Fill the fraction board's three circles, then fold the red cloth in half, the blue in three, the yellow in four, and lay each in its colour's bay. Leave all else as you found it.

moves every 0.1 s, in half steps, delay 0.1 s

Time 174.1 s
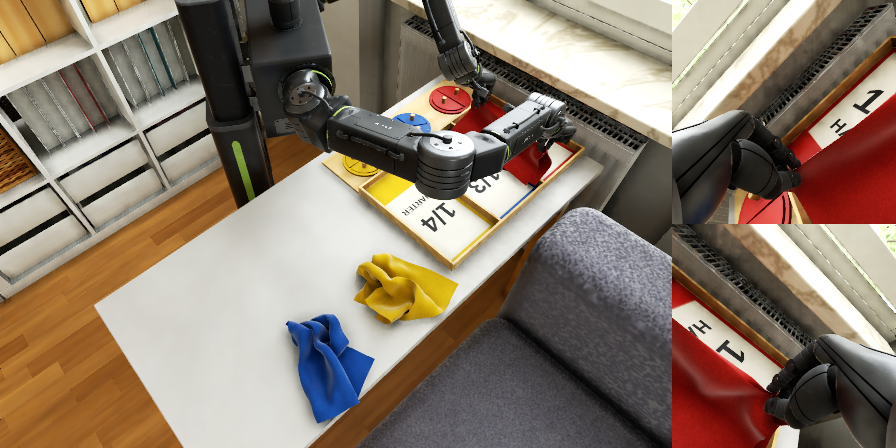C555 R617710450506600505578492562000t513524604i520536603m505536604r492536547l482535542e540653385 L586710490507600505422509438000t512472605i520462604m504461605r492464547l482465543e535634535

R533528532 L532530534503500494500e515538517
R533528532503500494500 L531528532505500495500e513538517
R529528530503500494500 L529526530505500495500e512536514
R522522524 L524522525e510532512
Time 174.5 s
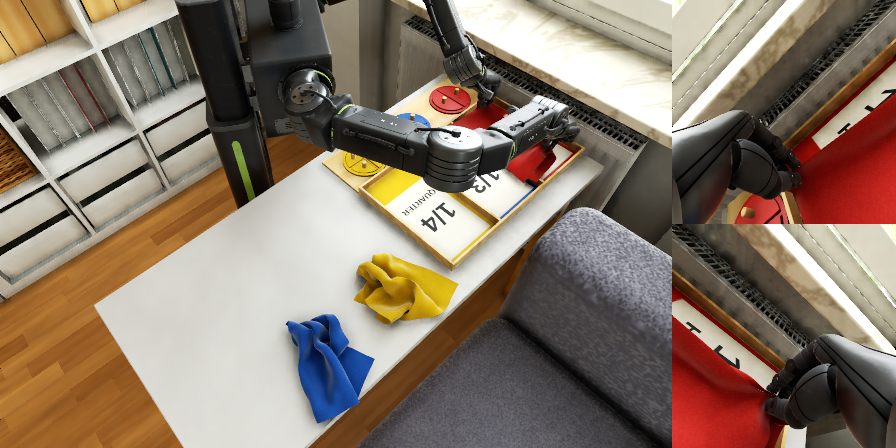C555 R622714454509599507578489562000t513524604i520536603m505536604r492536547l482535542e544655390 L590714494509599507422511438000t512472605i520462604m504461605r492464547l482465543e537640538

R517516519503500496500 L517516519503500496500e506524509
L508510512
L503504507
hold
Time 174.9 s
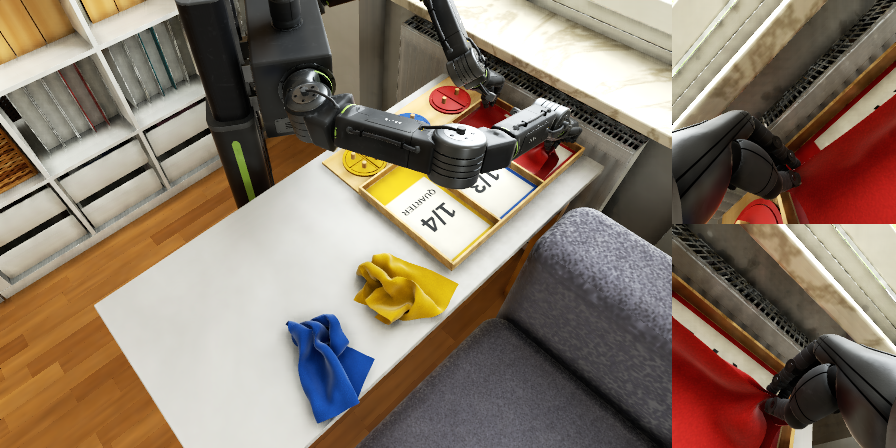C555 R625717458510599508578487562000t513524604i520536603m505536604r492536547l482535542e547657394 L594717497510599509422514438000t512472605i520462604m504461605r492464547l482465543e538644539

R498498502500500498500
hold
R498498502
hold
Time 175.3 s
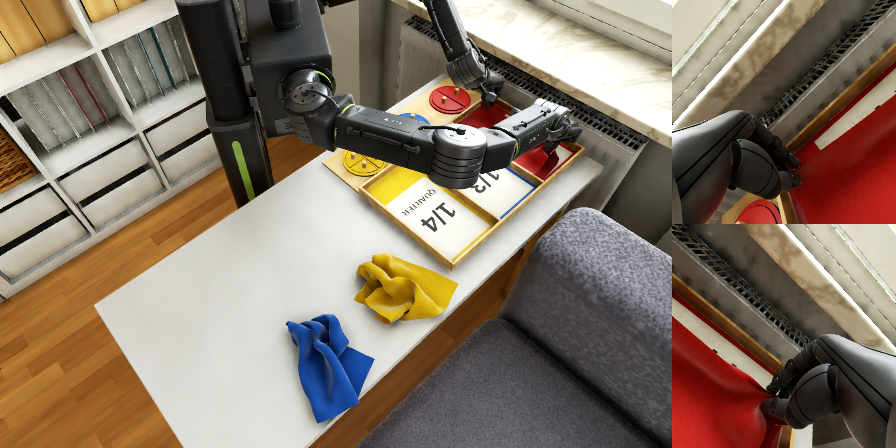C555 R625717458511599509577486562000t513524604i520536603m505536604r492536547l482535542e547657394 L594717497511599509422514438000t512472605i520462604m504461605r492464547l482465543e538644539

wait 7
R500500502 L499500504
R501502504 L503502507
R506504509 L508506510500500498500
R512508514502500498500 L512510512e505520509
R515512517 L515514517e506526511
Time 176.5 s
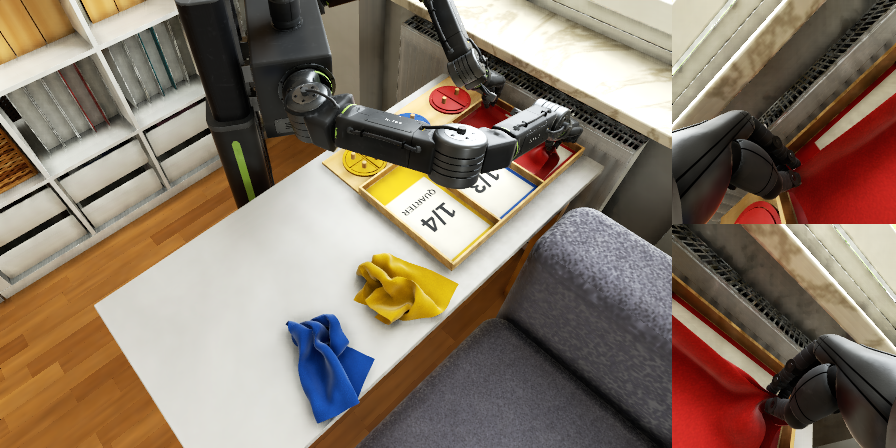C555 R626718458511599509577486562000t513524604i520536603m505536604r492536547l482535542e547658395 L595718498511599509422514438000t512472605i520462604m504461605r492464547l482465543e538644540

R517516519 L517516519500500498500e507532516
R519516520500500498500 L519516520501500496500e506526511
R519516520501500496500 L521516520
R519516520 L521516520
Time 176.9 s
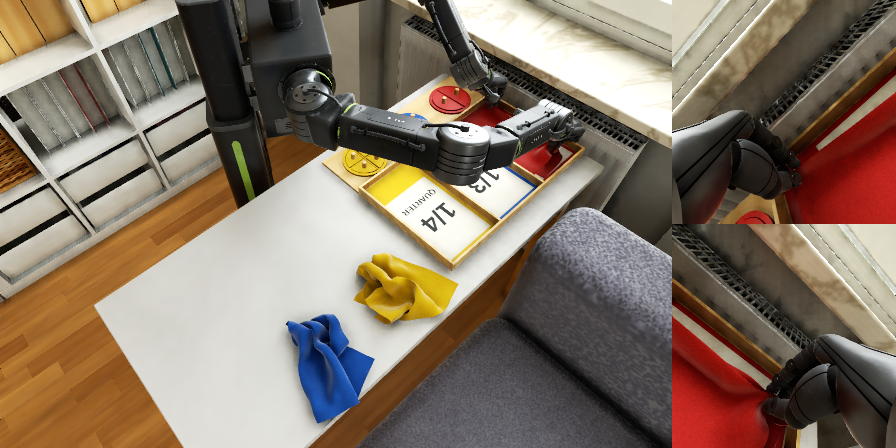C555 R629720461512599510577485562000t513524604i520536603m505536604r492536547l482535542e549660398 L598720501512599509423515438000t512472605i520462604m504461605r492464547l482465543e539648542

R519516520503502496500 L521518520
R519514520 L519516520500500498500
R517514519 L517514519
R514510515500500498500 L514512515503500496500
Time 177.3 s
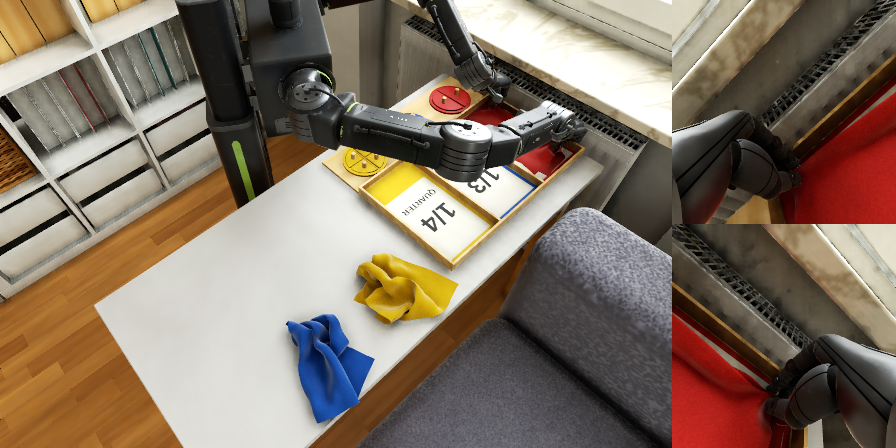C555 R633723464513599511577483561000t513524604i520536603m505536604r492536547l482535542e551662402 L601723503513599510423516438000t512472605i520462604m504461605r492464547l482465543e539651542

R510508510 L508508512
L505504507500500498500
R501500504500500498500
hold
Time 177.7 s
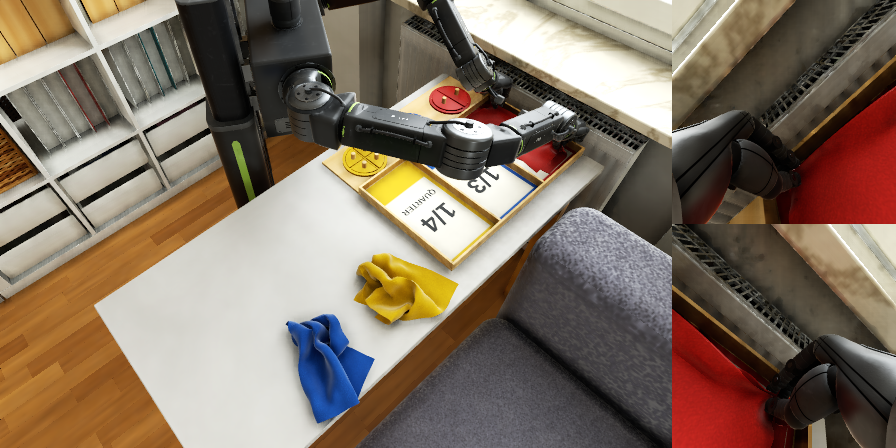C555 R634724465513599511577483561000t513524604i520536603m505536604r492536547l482535542e552664405 L603724505514598511423517439000t512472605i520462604m504462605r492464547l482465543e540652543

hold
hold
Rt501518495i497495498m499495497l500500501 Lt502479492i497507496m500508494
Rt500511498i499503501m500505500r500500503 Lt501489496i500498500m501498498r500500503l500500502
Rt499502500i500514502m500514501r500498507l501498504 Lt501500499i501488501m501490499r500502507l501502506
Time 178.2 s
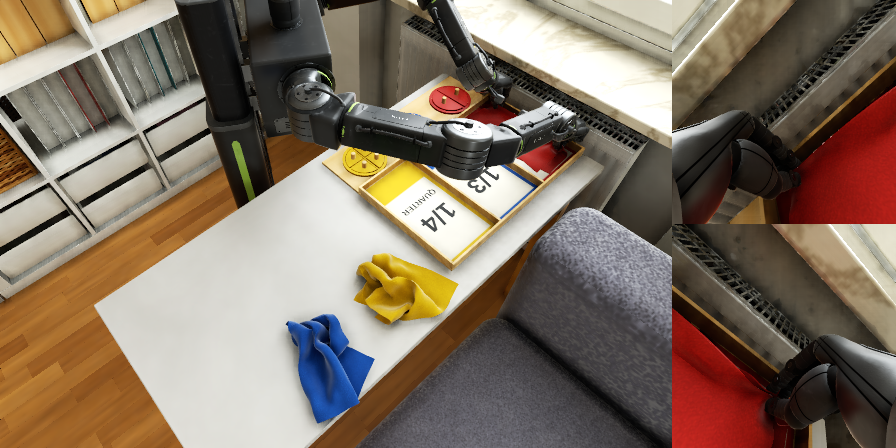C555 R635724465514598511577482561000t513524604i520536603m505536604r492536547l482535542e552664405 L603724505514599510423517439000t512472605i520462604m504462605r492464547l482465543e540652543

Rt499498500i501517501m501518501r500499505l501498506 Lt500505500i501486501m501487501l500501504
Ri501516500m500515501 Lt499507501i500485501m500485502r500500502
Ri500509500m500507501r500500502 Lt499505501i500487501m500482503r500500502l500500501
Rl500500502 Li500487501m500482503
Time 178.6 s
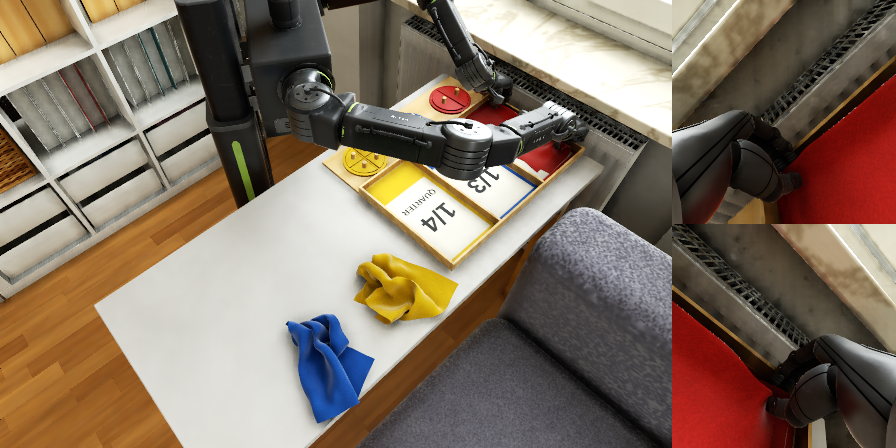C555 R634724465514598511577482561016t512524604i520552605m505554605r492534553l482533548e552664405 L603724504514599510423517439009t513475604i520452604m505455602r492466553l482467547e540652543

Ri499500500r500500502 Li499489501m501484503l500500501
R498496502r500500501 Li499490501m501486504r500500501l500500501
L501498504l500500501
R498494502 L501498504i500493501
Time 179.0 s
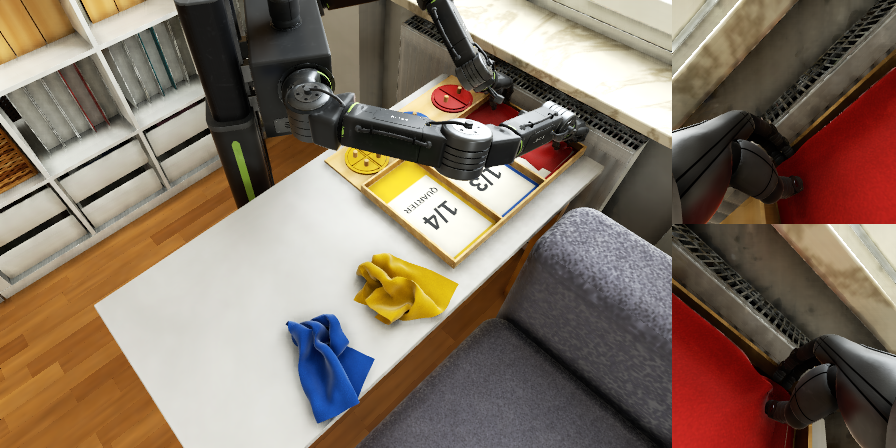C555 R634724465514598511577482561020t512523604i520556605m505555605r492534555l482533550e552664405 L603724504514598510423517439021t512477605i519444604m505444603r492466555l482467548e540652543

R498494502 L501498504m501491503l500500501
R498494502 L501496504i500496502
R498492502 L501494504i501497502m500492504l501500501
L499494504502500500500i501499501m500494503
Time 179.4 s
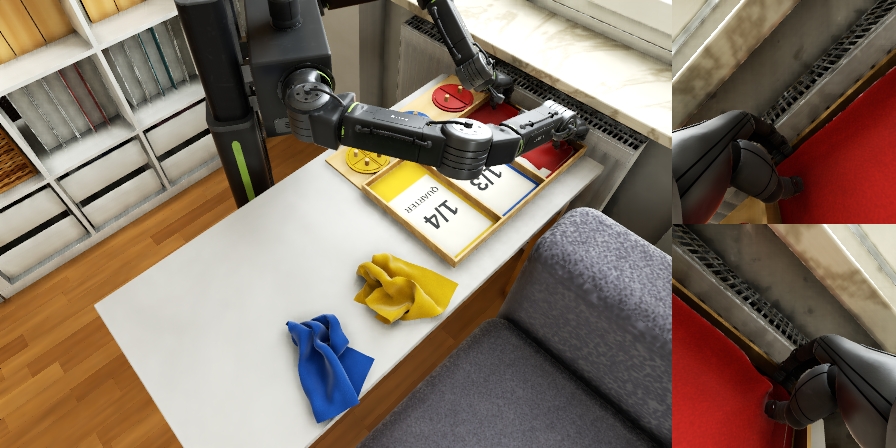C555 R634724465514598511577482561020t512523604i520555605m505555605r492534555l482533550e552664405 L603724505514599510423517439023t512477605i518441605m506442605r492466555l482467550e540652543

R498492502 L500494502
L500494502i501501500m500495502
R496494501 Li501502500m500496501
L498494502i501504500
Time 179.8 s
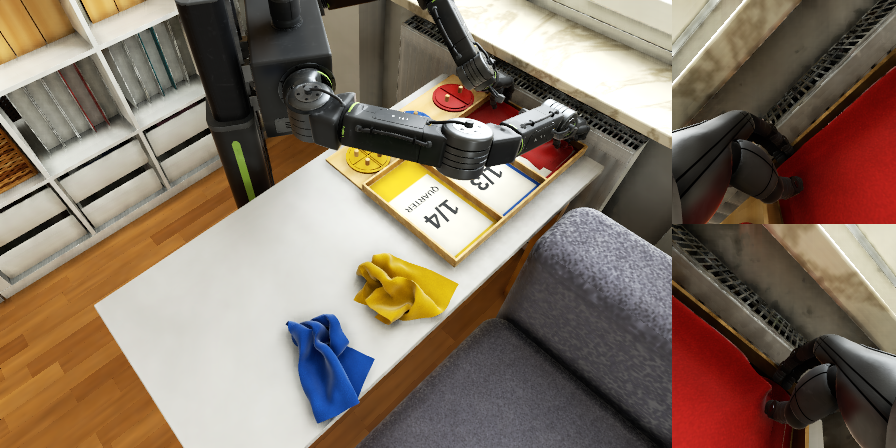C555 R634723465514598511577482561020t512523604i520555605m505555605r492534555l482533550e552663404 L603723505513598511423517439024t512477605i520440606m505442607r492466555l482467550e540652543

L498496502i500503499m500497500
Li500502499m500499500
Lm500501500
Lm500502500
Lm500504499
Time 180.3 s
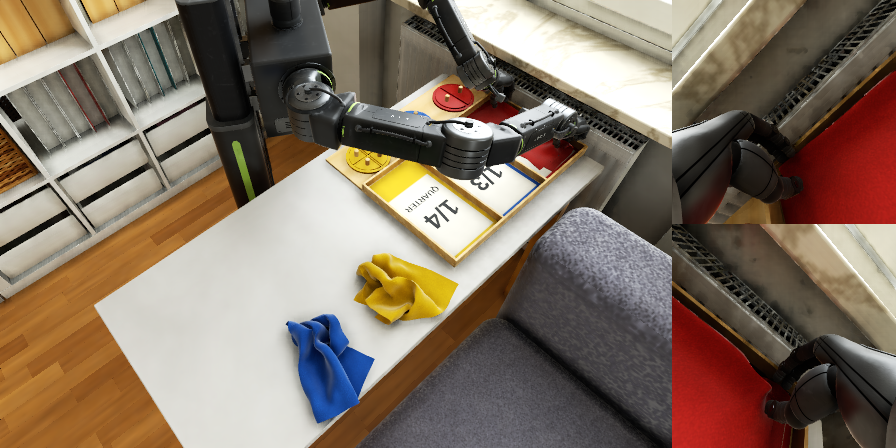C555 R634723465514598511577482561020t512523604i519555605m505555605r492534555l482533550e552663404 L603723505514598511423518439022t512477605i520444605m505440607r492466555l482467550e540651543

hold
Lm500503499
hold
R496494499 L496496501
R492488497500500502500 L494488499498500500500
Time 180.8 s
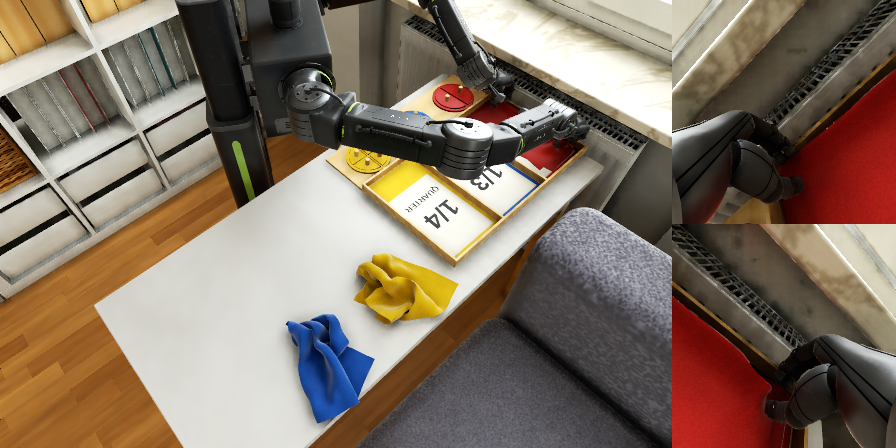C555 R634723465514598511577482561020t512523604i520555605m505555605r492534555l482533550e552663404 L603723505514598511423518439020t512477605i520444605m505444606r492466555l482467550e540651543

R487474492497500504500 L489476494498500502500e496482497
R480460488497498506500 L482462489495500503500e491460492
R473452481495500505500e488466477 L473452481495500505500e488448490
R464448473495500507500e481462468 L466448474495500507500
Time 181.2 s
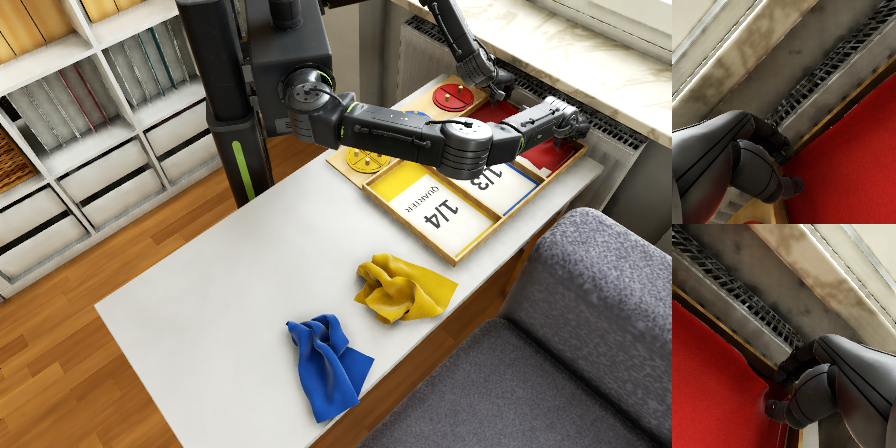C555 R633720464513599510577484561020t512523604i519555605m505555605r492534555l482533550e551662403 L602720504513599510423517439020t512477605i520444605m505444606r492466555l482467550e539649543

R457452466495502507500e476462461 L459450468495502507500
R450456461494502509500e470466454 L456456464495502507500
R449460458495502507500e470470454 L452460461495504507500
R445462456495502507500 L450462461494504509500
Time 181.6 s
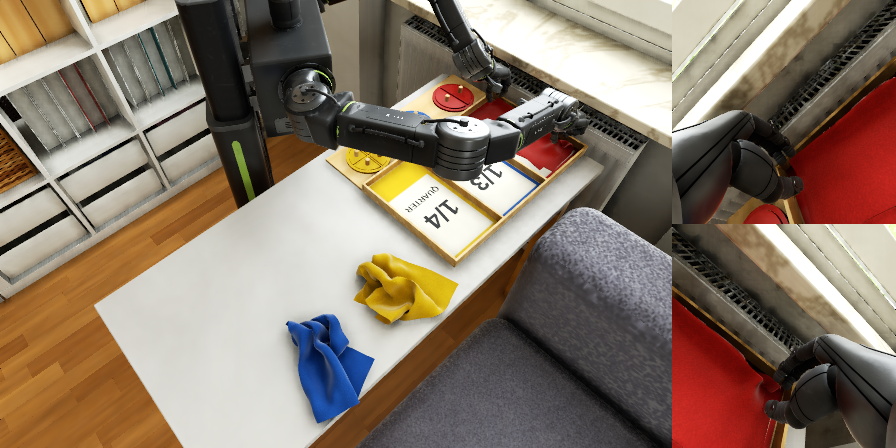C555 R628714460510599508578487561020t512523604i519555605m505555605r492534555l482533550e548656397 L597714500510599508422513439020t512477605i520444605m505444606r492466555l482467550e537641541

R445462456495502507500 L450462459495504507500e488466486
R445462456494504509500 L450462461495502507500e485462481
R445462456494504509500 L450462459495502507500e484460477
R445462454494504509500 L450464459494502509500e483462479
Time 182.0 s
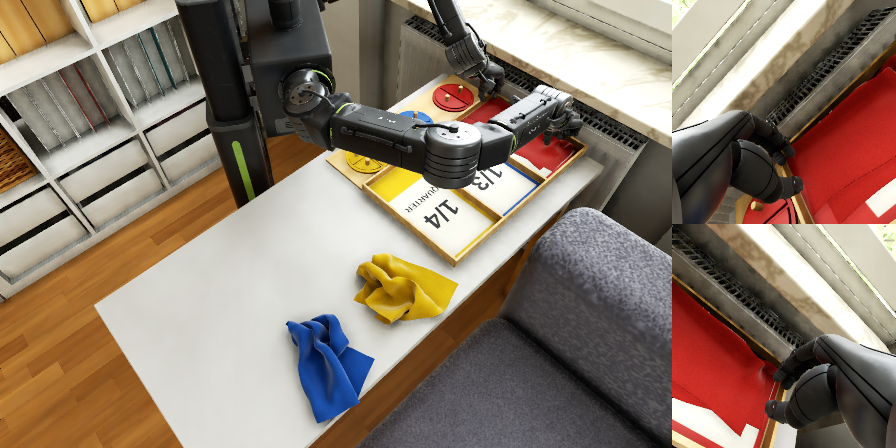C555 R620707453506600505579492560020t512523604i519555605m505555605r492534555l482533550e542651389 L589707493506600504420508440020t512477605i520444605m505444606r492466555l482467550e535636540

R445464456495502507500 L450464459494504509500e483464479
R447464456495502507500 L452466461495504507500e483466479
R454468463495502507500 L457468466495504505500e485472483
R463474471 L466474474497502506500e488480486
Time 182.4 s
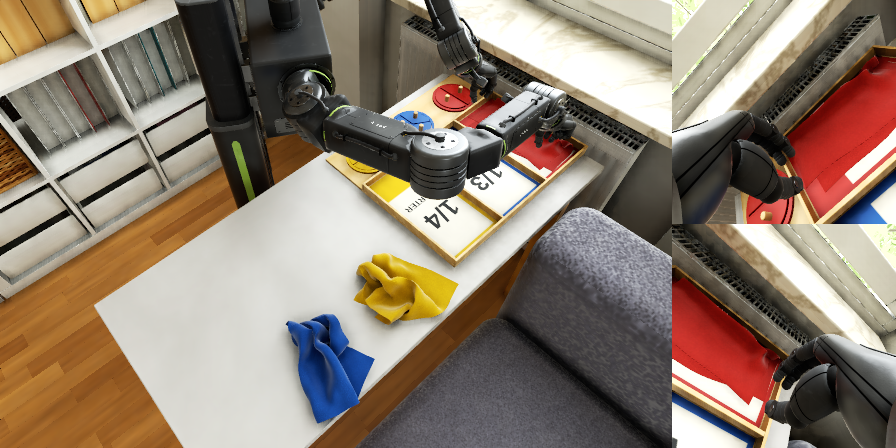C555 R612702445503600502581497559020t512523604i519555605m505555605r492534555l482533550e536649382 L582702486502600502419503441020t512477605i520444605m505444606r492466555l482467550e533630537

R475484481 L477482484e494488491
Le497494493
hold
hold
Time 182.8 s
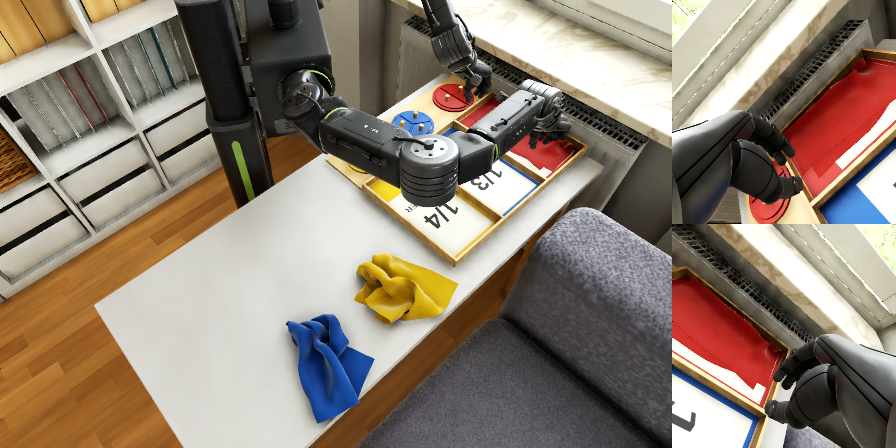C555 R607699441500600501581499559020t512523604i519555605m505555605r492534555l482533550e532649378 L578699483500600500419500442020t512477605i520444605m505444606r492466555l482467550e531627535

L498498502498500500500
hold
hold
Rt504502500i501504501m500501500
Rt523513498i502519501m500510503r500499506l500499501
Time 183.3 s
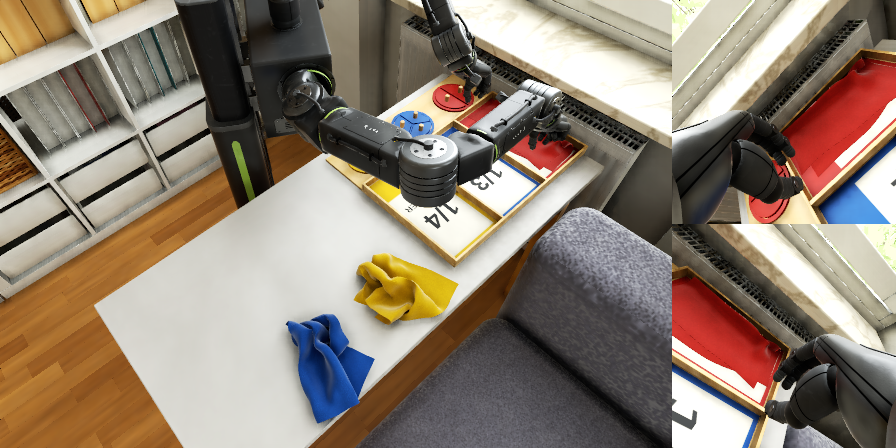C555 R607699441500600501581500559020t512523604i519555605m505555605r492534555l482533550e532649378 L577699483500600500419500442020t512477605i520444605m505444606r492466555l482467550e531627535

Rt539528487i503544492m500538502r499505527l499500513
Rt537541474i502549483m499553494r495539545l494518533
Rt516547464i501542477m498555480r495577527l486555530
Rt497539468r495576500l484567506
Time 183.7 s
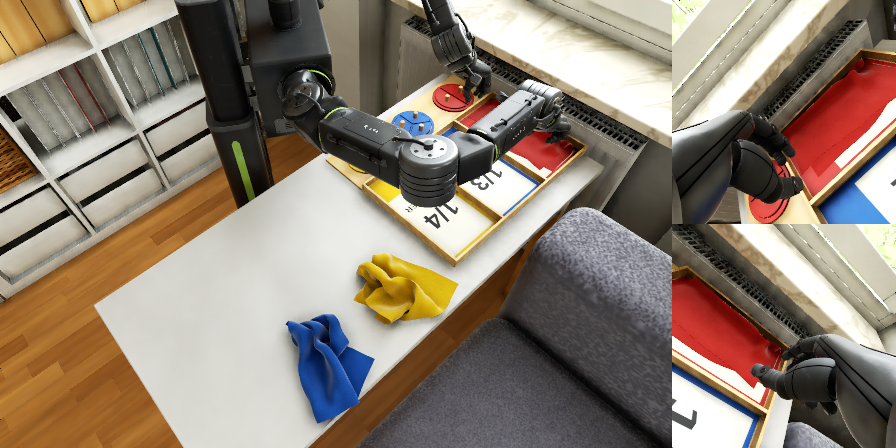C555 R607699441500600500581500559033t552548593i523597599m505592608r491541586l482534567e532649378 L577699483500600500419500442020t512477605i520444605m505444606r492466555l482467550e531627535

Rt489523482i500510491r497544484l489549487
Rt493508494i498499501m500503497
Rt497495505i494481516m500483511r500496503l500504496
Rt495483510i491454524m500443514r502464514l502483511
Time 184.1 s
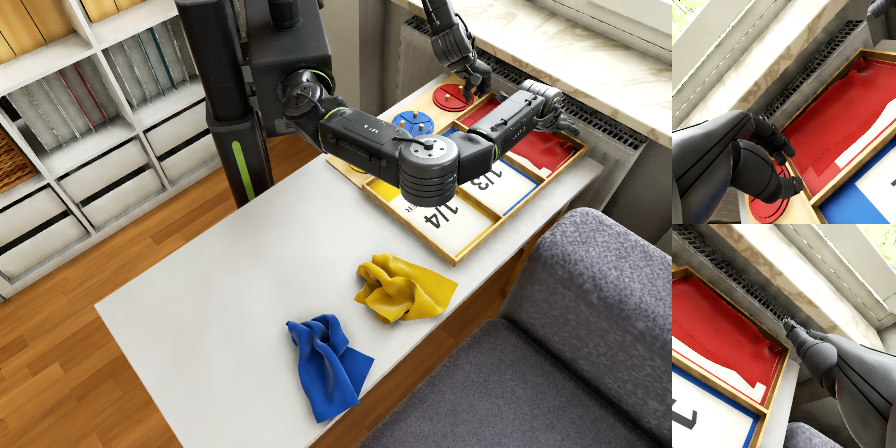C555 R607699441500600500581500559023t549586562i522619583m503625590r486616587l466601574e532649378 L577699483500600500419500442020t512477605i520444605m505444606r492466555l482467550e531627535

Rt487471510i494434518m501419487r505428498l509448510
Rt477464502i498446506m502436463r505430467l514436485
Rt476468495m502471464r503459459l511454468
Rt483479495l508484472
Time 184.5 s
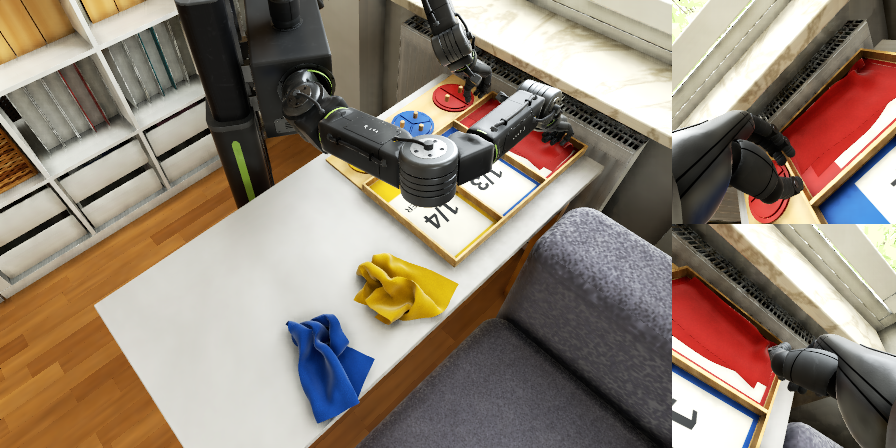C555 R607699441500600500581500559000t535559573i514555608m504542583r490544585l473548582e532649378 L577699483500600500419500442020t512477605i520444605m505444606r492466555l482467550e531627535

Ri500496499m500498494
Rt497496499i500496499m500500496r500500495l501500495
R500500502i500496499r500500496l500500496
R501504504499502496500
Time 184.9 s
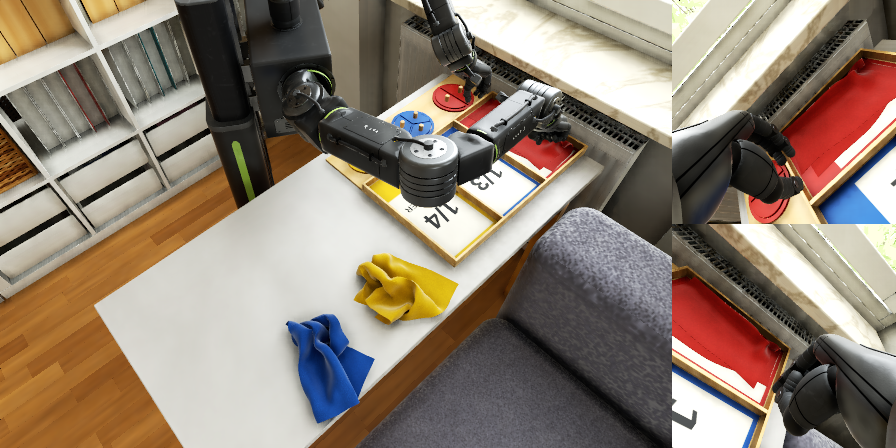C555 R607699441500600501581500559000t518538568i514543606m505536564r491533559l481532553e532649378 L577699483500600500419500442020t512477605i520444605m505444606r492466555l482467550e531627535

R505516509498504489500m500500499r500500499
R510528512497504481500
R515540517496506475500
R519548520497506471500
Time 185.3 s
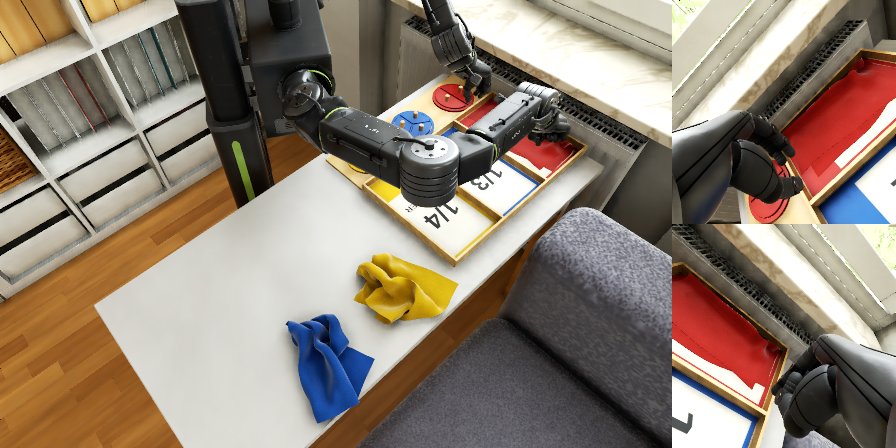C555 R608701442504600500582497557000t518537568i514541605m505537563r491533556l481532550e532649378 L577699483500600500419500442020t512477605i520444605m505444606r492466555l482467550e531627535

R518550522497506469500
R518552522495506469500
R518554522497504471500
R517554521499504473500
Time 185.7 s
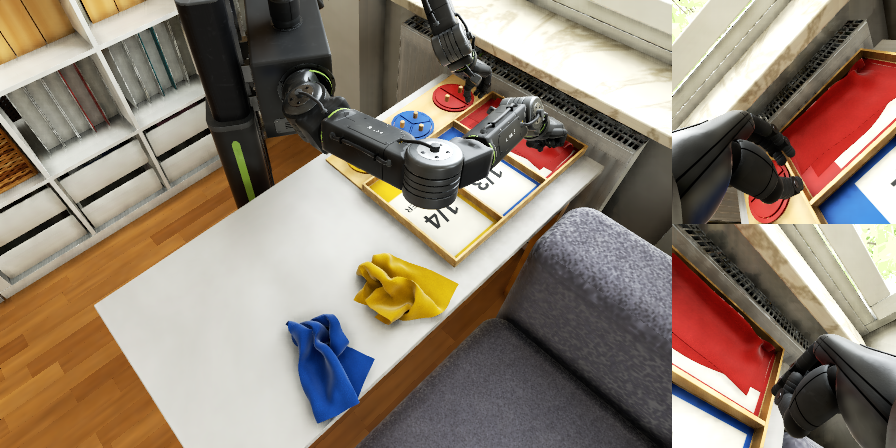C555 R612708444519598497583486555000t518537568i514541605m505536562r491533556l481532550e534652379 L577699483500600500419500442020t512477605i520444605m505444606r492466555l482467550e531627535

R515556517500502480500
R512556512e521530518
R511550508e519524518
R507540505498500498500
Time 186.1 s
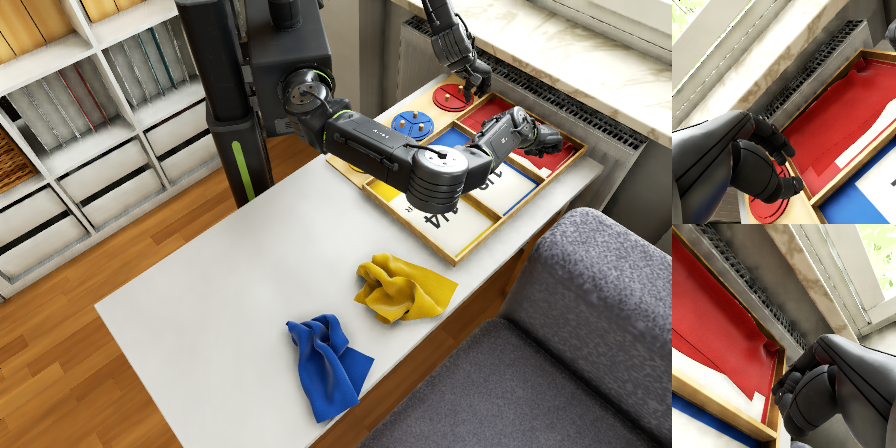C555 R615716447529596496581477554000t518537568i514541605m505536562r491533556l481532550e537658381 L577699483500600500419500442020t512477605i520444605m505444606r492466555l482467550e531627535

R504524503
R502514502
R500504502
hold
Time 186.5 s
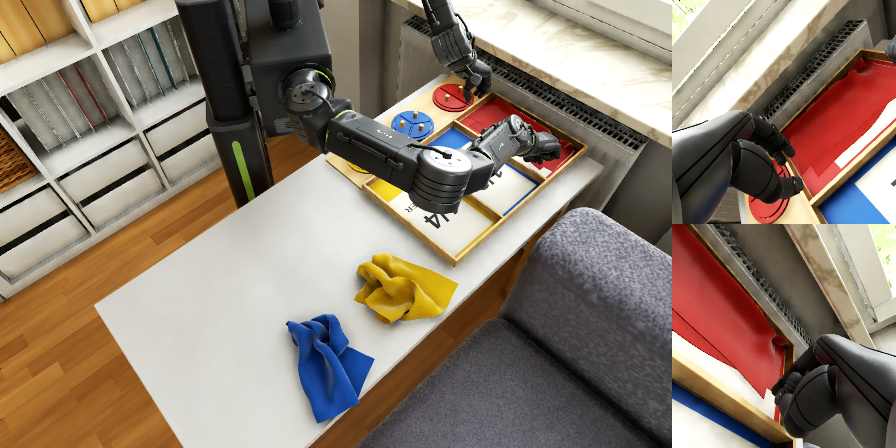C555 R616722447531595495581476554000t518537568i514541605m505536562r491533556l481532550e538660383 L577699483500600500419500442020t512477605i520444605m505444606r492466555l482467550e531627535

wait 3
R498500502
R500500502
R500502502
R501502504
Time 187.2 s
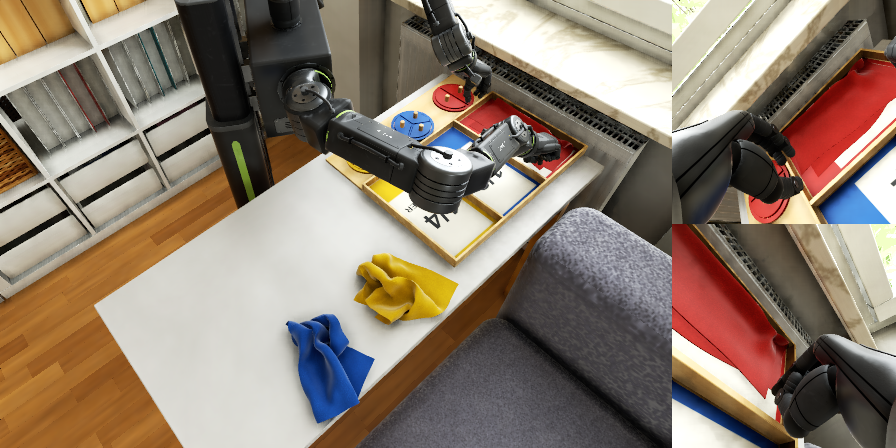C555 R616723448531595495581476554000t518537568i514541605m505536562r491533556l481532550e539660383 L577699483500600500419500442020t512477605i520444605m505444606r492466555l482467550e531627535

R501504504500500498500
hold
R500504502
R500502502
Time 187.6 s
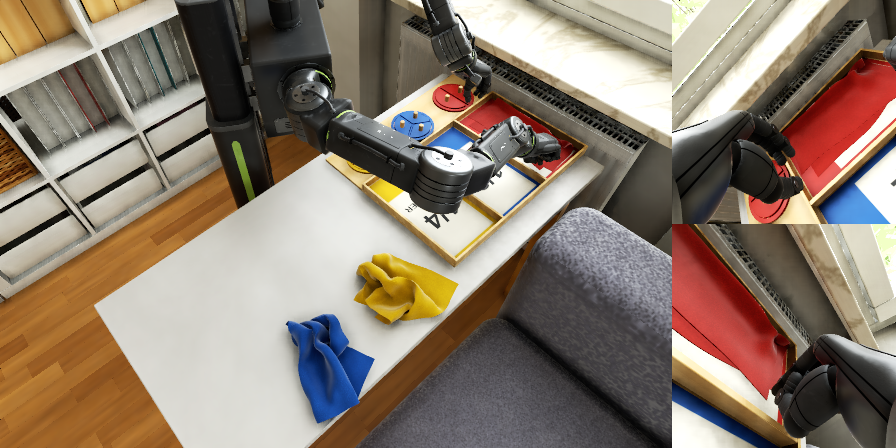C555 R617724448531595495581476554000t518537568i514541605m505536562r491533556l481532550e539660383 L577699483500600500419500442020t512477605i520444605m505444606r492466555l482467550e531627535

R501504504
hold
R501504504
hold
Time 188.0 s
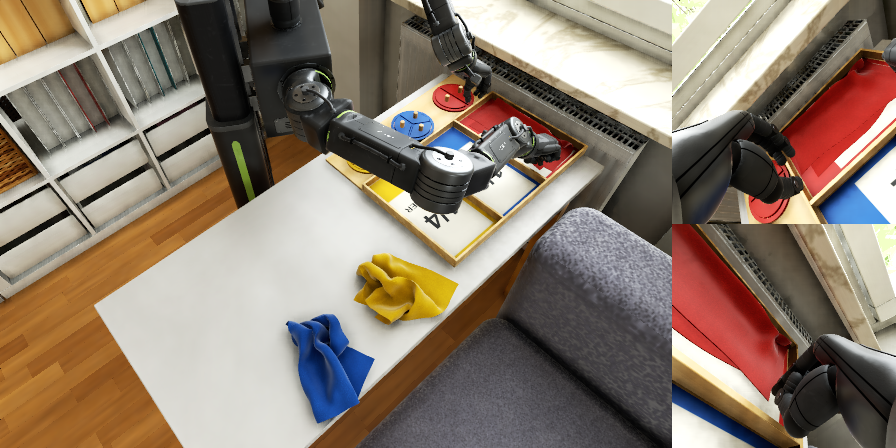C555 R617724448531595496581476554000t518537568i514541605m505536562r491533556l481532550e539661384 L577699483500600500419500442020t512477605i520444605m505444606r492466555l482467550e531627535

R500504502
R498504502
R498504502
R498504502
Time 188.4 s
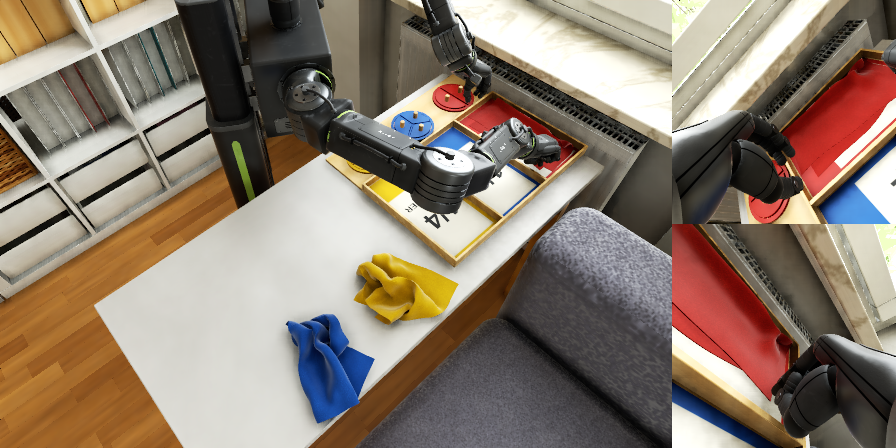C555 R617725448531595496581476554000t518537568i514541605m505536562r491533556l481532550e540661384 L577699483500600500419500442020t512477605i520444605m505444606r492466555l482467550e531627535

R498504502
R498504502
R498504502
R498504502
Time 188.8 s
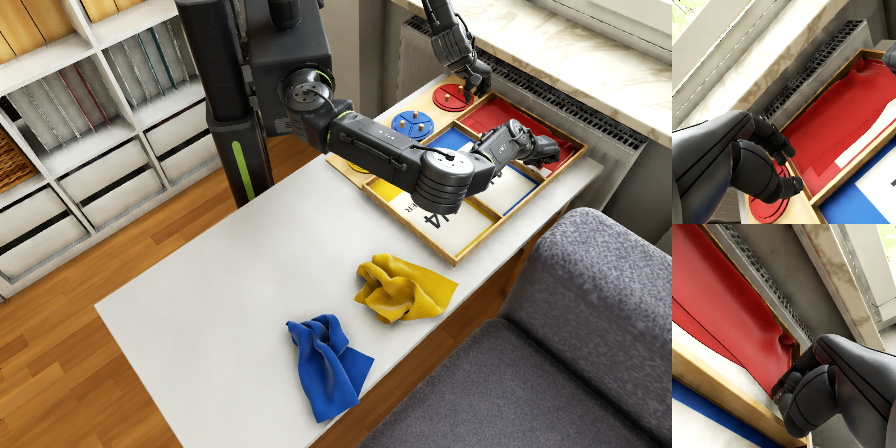C555 R617726449531595496581476554000t518537568i514541605m505536562r491533556l481532550e540662384 L577699483500600500419500442020t512477605i520444605m505444606r492466555l482467550e531627535

R498504502
hold
R498502502
hold
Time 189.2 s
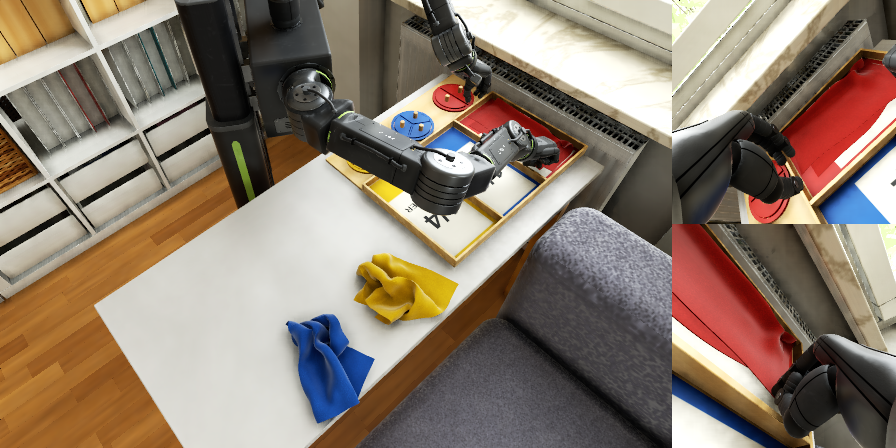C555 R617727449531595496581476554000t518537568i514541605m505536562r491533556l481532550e540663384 L577699483500600500419500442020t512477605i520444605m505444606r492466555l482467550e531627535

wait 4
R500500500
hold
hold
R498502502
hold
hold
R498498502
Ri500499500
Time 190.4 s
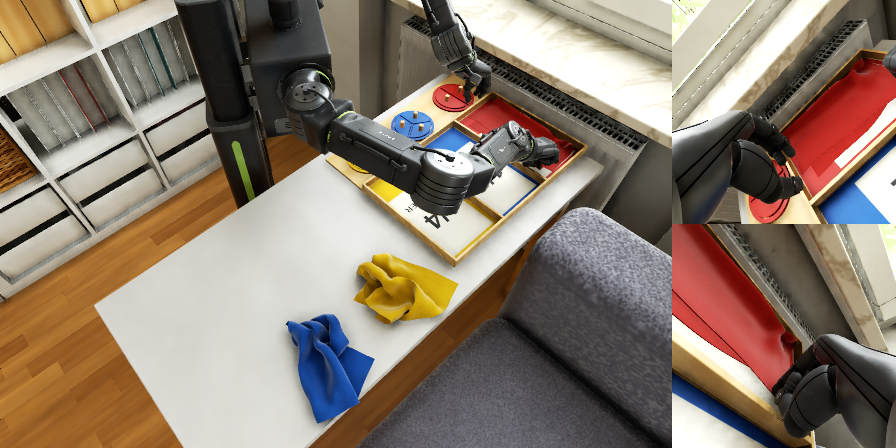C555 R617727449532595496581476554000t518537568i514541605m505536562r491533556l481532550e540663384 L577699483500600500419500442020t512477605i520444605m505444606r492466555l482467550e531627535

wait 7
R498502500
hold
R498500502
hold
R500500500
R502500498
R504502499
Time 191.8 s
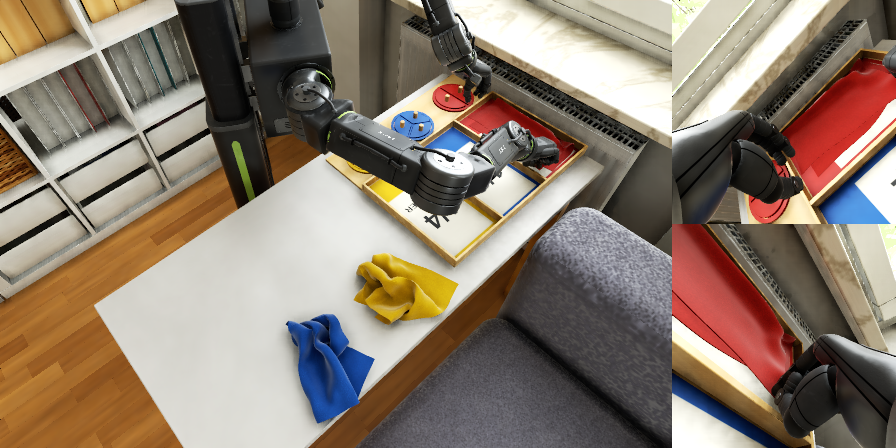C555 R617727449531595496581476554000t518537568i514541605m505536562r491533556l481532550e540663384 L577699483500600500419500442020t512477605i520444605m505444606r492466555l482467550e531627535

R505502497i500499500
R507500497
R507500495
R509500495
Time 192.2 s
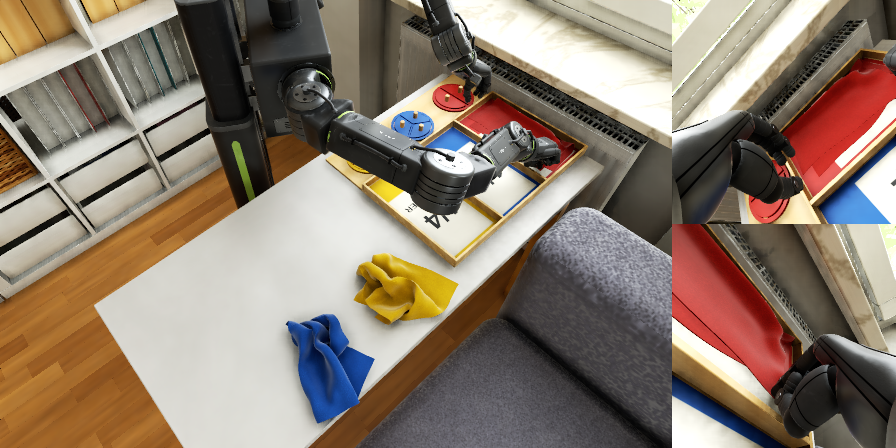C555 R618727448531595496581476554000t518537568i515539604m505536562r491533556l481532550e540663384 L577699483500600500419500442020t512477605i520444605m505444606r492466555l482467550e531627535

R507502495
R507502495
R507502495
R507500495i500502501
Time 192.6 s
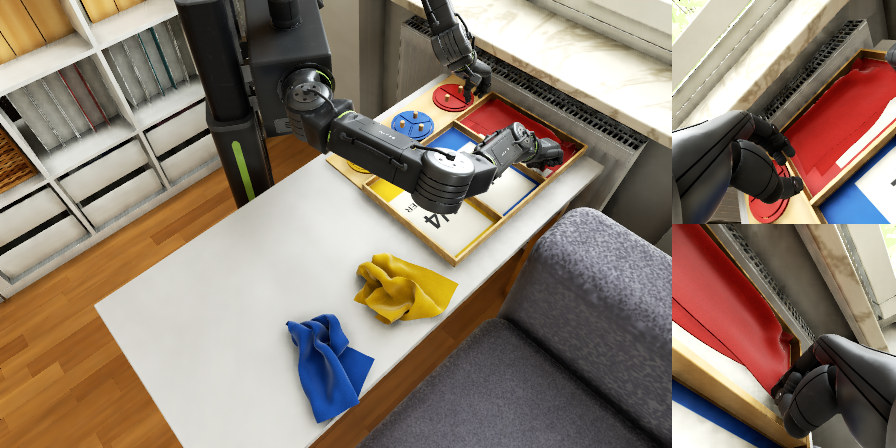C555 R619727447531595496581476554000t518537568i515539604m505536562r491533556l481532550e540663385 L577699483500600500419500442020t512477605i520444605m505444606r492466555l482467550e531627535

R509502497
R509502497
R507502497i499502501
R507502497i499503501
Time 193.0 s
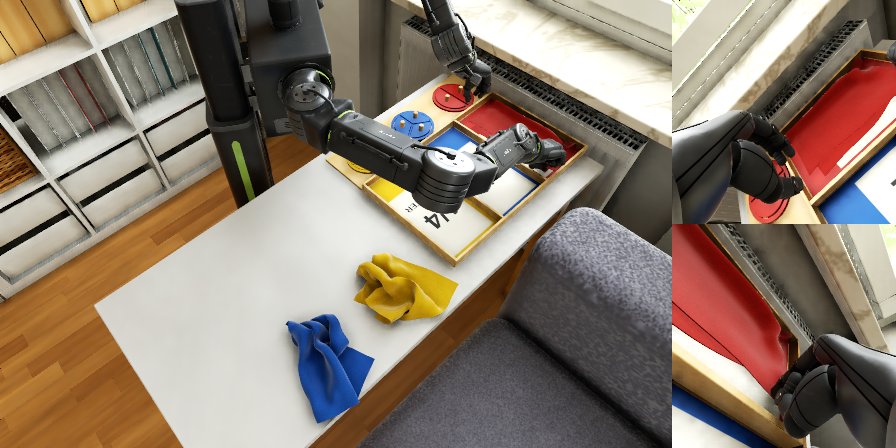C555 R621727447532595496581476554000t518537568i515539604m505536562r491533556l481532550e541663385 L577699483500600500419500442020t512477605i520444605m505444606r492466555l482467550e531627535

R505502497
hold
hold
hold
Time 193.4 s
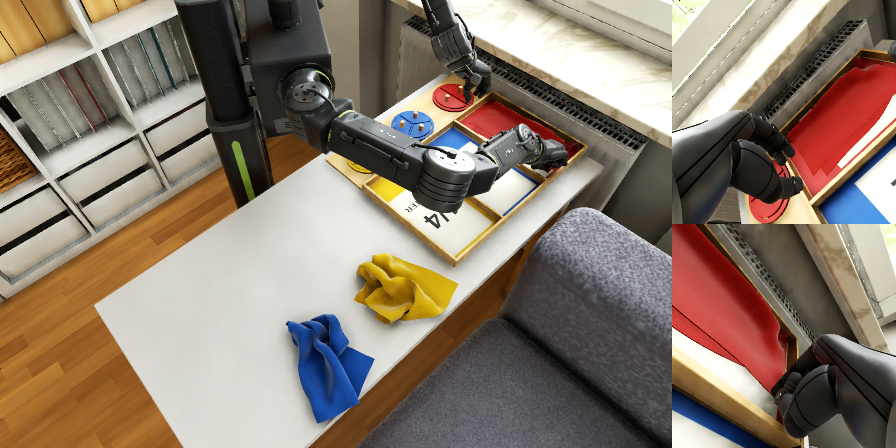C555 R622727446531595496581476554000t518537568i514540605m505536562r491533556l481532550e541662385 L577699483500600500419500442020t512477605i520444605m505444606r492466555l482467550e531627535

Lt501499500
Lt515495500i501488501m500495501r500500501
Lt535478492i502466498m500481504r499501515l500502505
Lt541463479i502451488m499454498r496477541l496493526
Lt526453466i500456481m498437481r494433538l489463536
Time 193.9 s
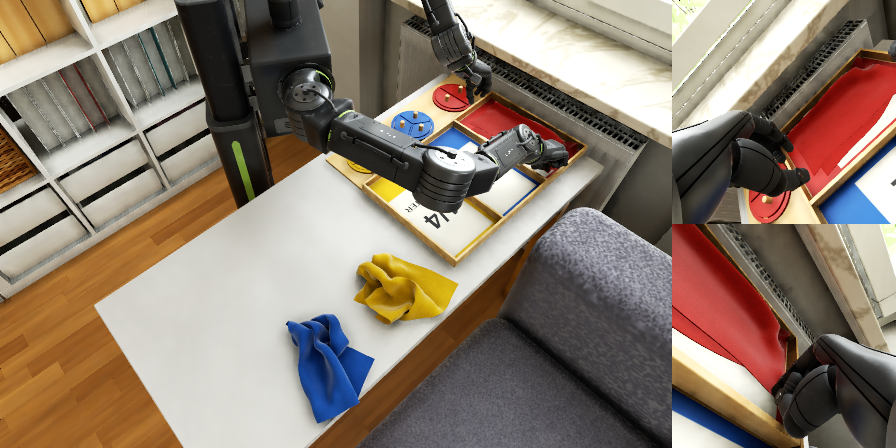C555 R622727446532595496581476554000t518537568i514541605m505536562r491533556l481532550e541662385 L577699483500600500419500442025t530471604i522429606m505437608r492467560l483468552e531627535

Lt499455465i500470479m498454480r494418510l482435517
Lt490470476r497441488l487441495
Lt498489488i500494494l493469487
Lt499501501i497509509m500507506r501497497l500492494
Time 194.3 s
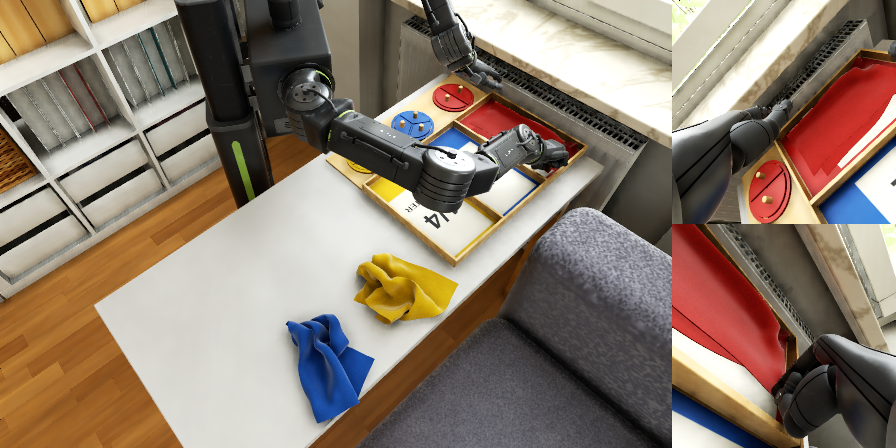C555 R622727446532595496581476554000t518537568i514541605m505536562r491533556l481532550e541662385 L577699483500600500419500442025t552417565i522382584m504377591r485388591l466409582e531627535

Lt497514510i492535523m499542516r501520510l502506504
Ri500501500 Lt488525512i492561522m500576498r504562508l507535512
Lt478534505i496561511m502573470r505576477l513561494
Lt473535495i500543500m503541459r505555457l513554471
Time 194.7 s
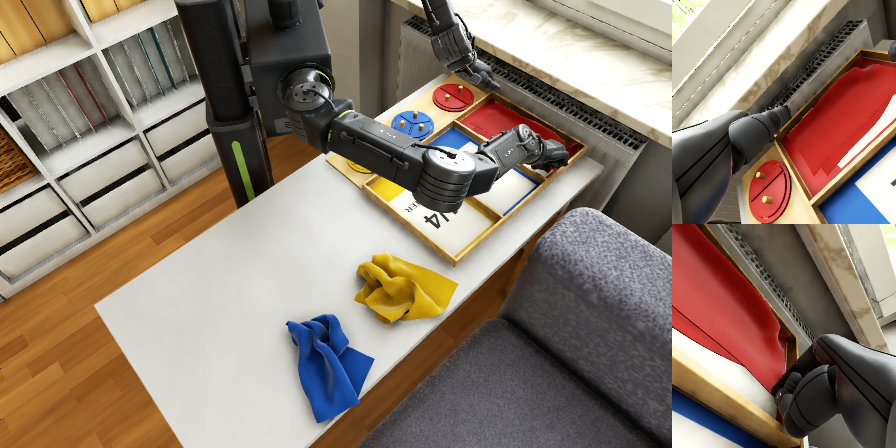C555 R622727446532595496581476554000t518537568i514541605m505536562r491533556l481532550e541662385 L577699483500600500419500442000t545427573i514416605m502423605r487412599l468414583e531627535

Ri500499500 Lr502520466l516525465
Ri500498500 Lt491512496
Ri500499500 Lt496502498m500500496r500500495
Lt499502499i500502499m500500498l500500498
